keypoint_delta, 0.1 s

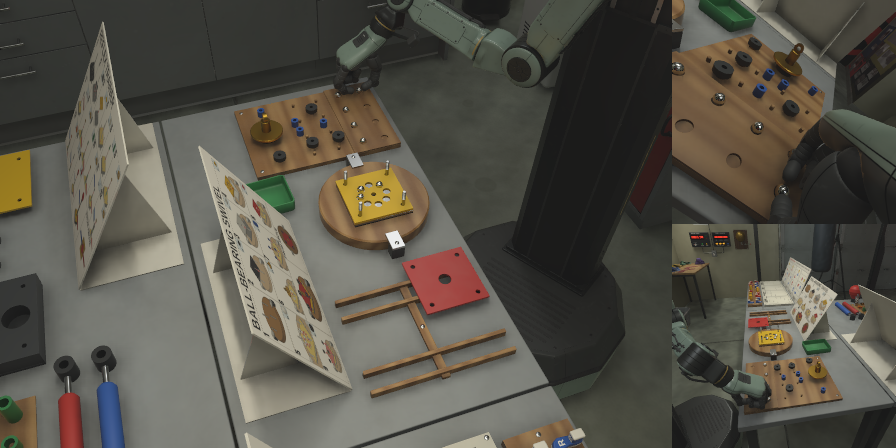R 36 1069 1396, 0 100 0, -95 0 -31, 8, tips 22 37 129, 24 75 131, 8 53 89, -13 48 80. Base. Camera 1071, -1 75 66, 100 2 0

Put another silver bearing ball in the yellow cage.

R500500500495500498505500502t500503500i501495500m500500500r500500500 B500500500
